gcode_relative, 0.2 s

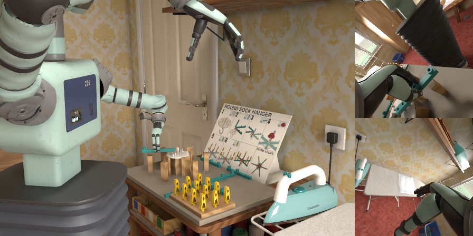R 453 -146 538, 0 0 -100, 100 0 0, 81, tips 13 -10 103, 18 89 104, 3 90 105. L 133 540 127, 0 0 -100, -23 97 0, 9, tips 13 -30 104, 18 -52 105, 4 -51 105. Base. Camera 534 -905 567, -20 96 -20, 98 20 -3

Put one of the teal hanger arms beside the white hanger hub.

T1 G91 G1 X0.1 Y-0.4 Z0.1
T2 G91 G1 X-0.9 Y-0.1 Z10.5 A0.7 B0.3 C0.5 S0.0
T2 M100 (middle) -0.2 1.2 -0.7
